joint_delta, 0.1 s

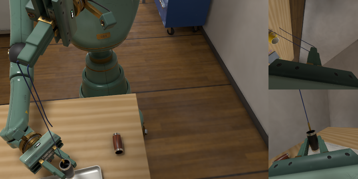R joints 37 14 -3 47 128 -55 90, 674 -228 103, 78 62 0, 62 -78 0, 30. L joints 93 -19 -52 43 45 -50 140, 673 -210 484, 78 -57 -25, 31 1 95, 0. Torso joints 393. Camera 991 -144 713, -65 22 -73, 31 95 1

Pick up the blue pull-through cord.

R500500500500500500500496 L477507493521480503512501
